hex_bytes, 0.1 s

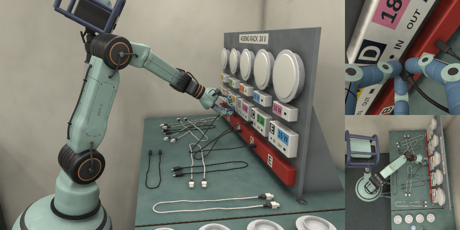R 238 312 1082, 84 53 3, -53 85 -3, 7, tips 0 -10 143, 12 6 144, -12 5 144. Base. Camera 1252, -1 29 96, 100 4 0

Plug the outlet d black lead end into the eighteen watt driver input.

800800800800800800FFF800800800800800800800800800800800800
